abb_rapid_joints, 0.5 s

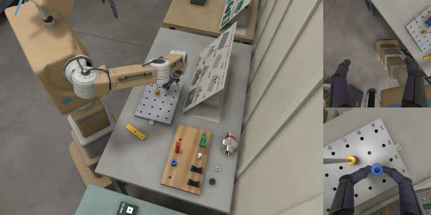R joints 80 15 -113 50 -53 25 122, 472 -171 63, -6 33 -94, 98 18 0, 21, tips 0 -19 145, 0 18 146. L joints 135 28 -107 108 -84 39 -103, 347 219 396, 0 0 -100, 0 -100 0, 126, tips 0 75 146, 0 -74 147. Torso joints 667. Base. Camera -55 -905 1207, 30 46 -84, 84 -55 0
T_ROB_R: MoveAbsJ [79.9,15.1,-113.1,50.4,-53.0,25.0,121.7], vmax, fine, tool0;
T_ROB_R: g_MoveTo 21.1;
T_ROB_R: Set_thumb [0.0,-19.5,145.3];
T_ROB_R: Set_index [0.0,18.2,146.0];
T_ROB_L: MoveAbsJ [135.5,27.6,-106.8,107.9,-83.5,39.3,-103.5], vmax, fine, tool0;
T_ROB_L: g_MoveTo 126.1;
T_ROB_L: Set_thumb [0.0,74.6,146.0];
T_ROB_L: Set_index [0.0,-74.0,146.6];
Set_torso [666.6];
Set_base [0.0,0.0,0.0];

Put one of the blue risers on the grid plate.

T_ROB_R: MoveAbsJ [77.7,13.1,-114.4,46.0,-51.5,26.4,120.4], vmax, fine, tool0;
T_ROB_R: g_MoveTo 6.0;
T_ROB_R: Set_thumb [0.0,-4.4,139.3];
T_ROB_R: Set_index [0.0,-4.8,136.0];
Set_base [0.1,0.0,0.0];
